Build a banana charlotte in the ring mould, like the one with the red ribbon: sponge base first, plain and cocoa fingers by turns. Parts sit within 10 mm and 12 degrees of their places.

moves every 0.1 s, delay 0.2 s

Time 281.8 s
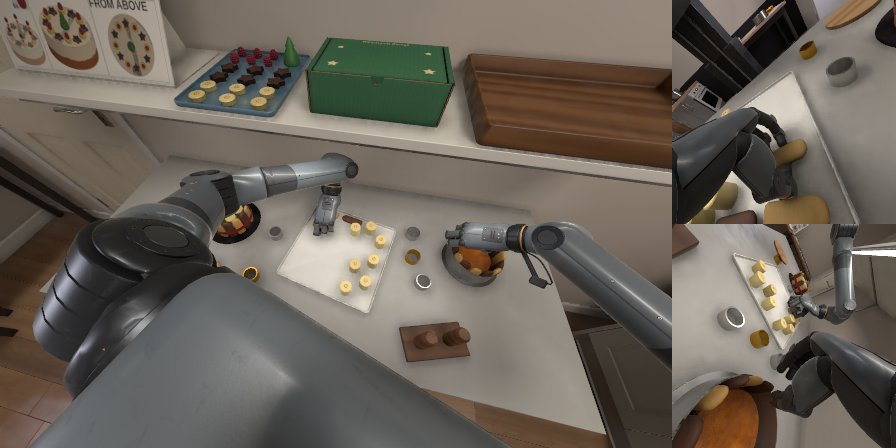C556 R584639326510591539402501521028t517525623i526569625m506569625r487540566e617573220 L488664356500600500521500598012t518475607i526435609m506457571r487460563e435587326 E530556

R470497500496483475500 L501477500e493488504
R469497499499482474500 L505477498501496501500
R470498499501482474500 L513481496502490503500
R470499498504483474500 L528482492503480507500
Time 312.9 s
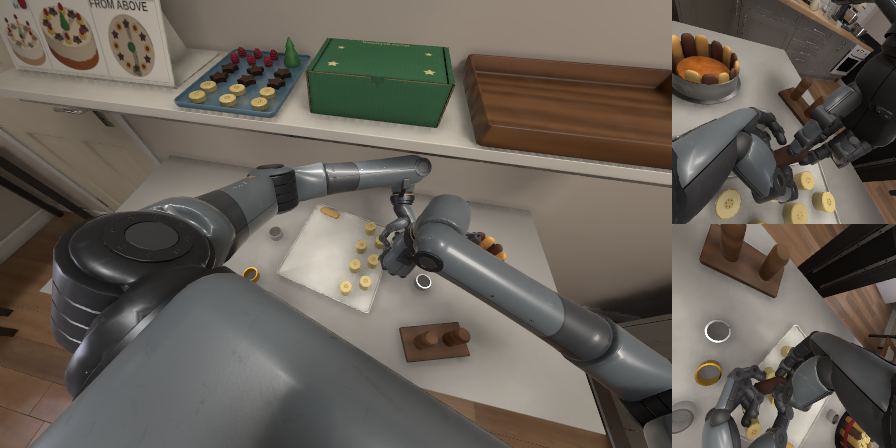C556 R536632313496577564458557429008t517533624i525559624m506557625r487540563e604588238 L538638319441550437420460544018t517478607i526430610m506456575r487460566e468585328 E530556

R500490488498508500500 L498494517504494496500
R504484488495516502500 L488499521510488493500
R510479491493525504500 L476504524516480490500
R516478494491531505500 L468507527520476488500
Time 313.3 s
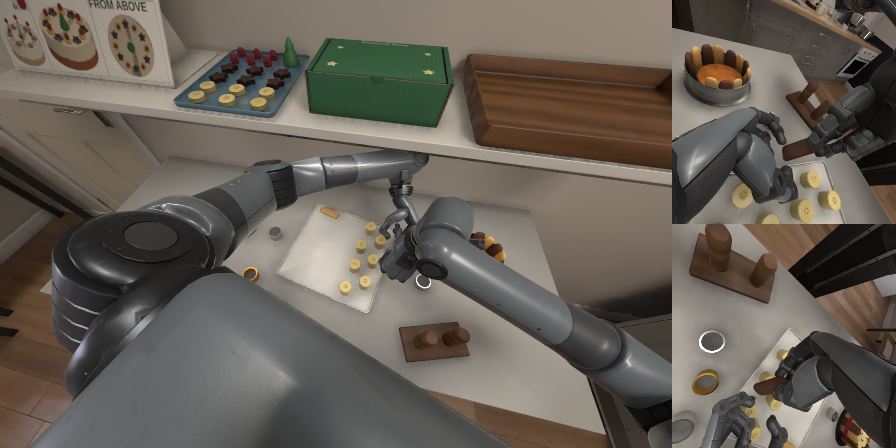C556 R536628309503579561448553433008t517533623i525559624m506557625r487540563e605588236 L536637327450558436414462533018t517478607i526430609m506456575r487460566e461584330 E530556

R520479497491533506500 L465508528523474489500
R524482501492533508500 L467508527524474492500
R528486504494534509500 L469508525524474495500
R531490507495534510500e503505483 L470508525525474497500
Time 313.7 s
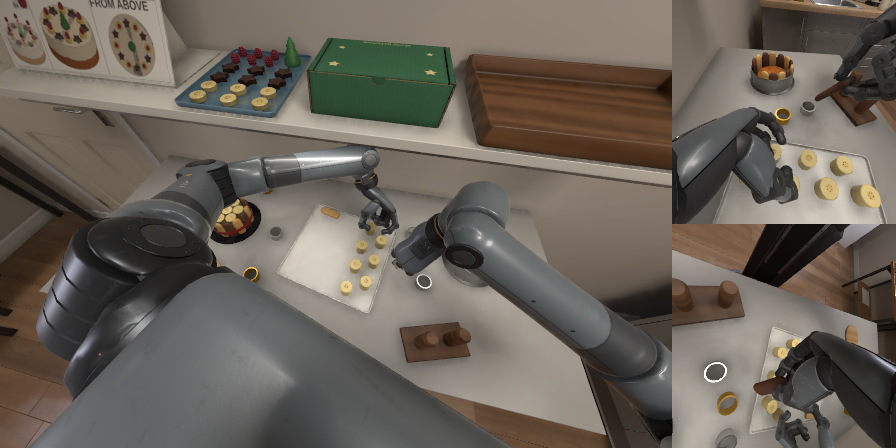C556 R546619307521587544417540460008t517533623i525559624m506557625r487540563e608588232 L524641339484583447405473487018t517478607i526430609m506456575r487460566e429581326 E530556

R532493510496534510500e501506482 L470509525525474499500
R533497513497534510500 L471510525525475501500
R535500517499534511500 L472511525525475504500
R538504520501533511500 L473511525525474507500
